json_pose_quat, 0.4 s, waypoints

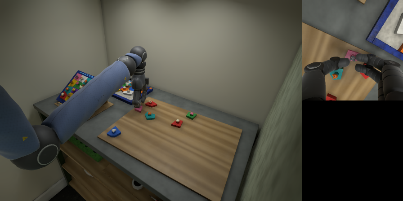R 725 -443 47, 1 0 -100, 100 3 1, 14, tips 0 -19 159, 15 17 160, -15 17 160. Base. Camera -20 -671 563, 82 18 -54, 23 -97 2
{"arm": {"position": [0.725, -0.443, 0.047], "rotation": [0.002, 0.697, 0.717, 0.003], "gripper": 0.014, "thumb": [0.000, -0.019, 0.159], "index": [0.015, 0.017, 0.160], "middle": [-0.015, 0.017, 0.160]}, "base": [0.000, 0.000, 0.000]}

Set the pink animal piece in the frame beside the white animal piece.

{"arm": {"position": [0.726, -0.443, 0.044], "rotation": [0.003, 0.696, 0.718, 0.002], "gripper": 0.018, "thumb": [0.000, -0.022, 0.159], "index": [0.015, 0.020, 0.160], "middle": [-0.015, 0.020, 0.160]}}
